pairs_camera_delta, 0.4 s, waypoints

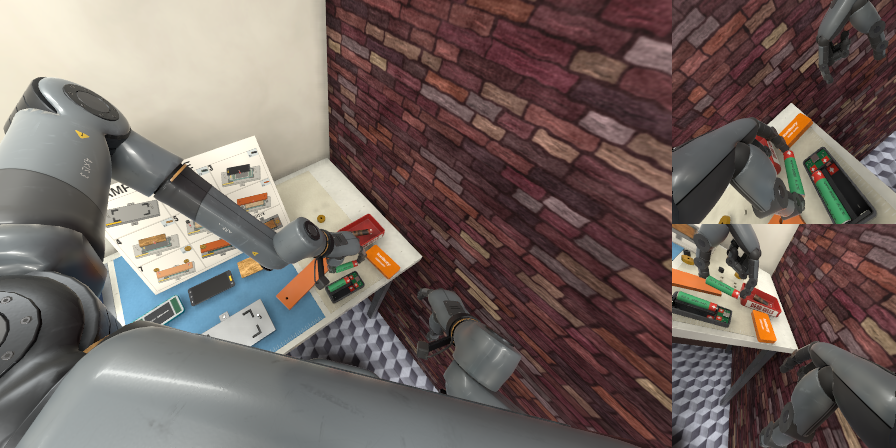R 226 223 609, 0 56 83, 6 -83 56, 53, tips 16 -1 124, 28 93 125, 6 44 75, -13 40 67. L 26 105 672, 0 54 84, -88 41 -26, 39, tips 17 -9 124, 27 -84 125, 6 -45 63, -14 -42 56. Base. Head 12 56. Camera 1506, 0 -56 -83

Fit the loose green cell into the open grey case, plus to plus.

R: position x=+0 y=+0 z=+0 grip=-1 thumb thumb_x=+0 thumb_y=+0 thumb_z=+0 index index_x=+0 index_y=+0 index_z=+0 middle middle_x=+0 middle_y=+0 middle_z=-1 ring ring_x=+0 ring_y=+0 ring_z=+0 | L: position x=-5 y=+48 z=-24 rotation rx=-0.2 ry=-4.9 rz=-7.4 grip=-16 thumb thumb_x=+3 thumb_y=-19 thumb_z=-1 index index_x=-2 index_y=+19 index_z=-2 middle middle_x=+0 middle_y=+0 middle_z=+0 ring ring_x=+0 ring_y=+0 ring_z=+0 | base forward=+0 left=+0 turn_left=+0.0 | head pan=-0.1 tilt=+0.0
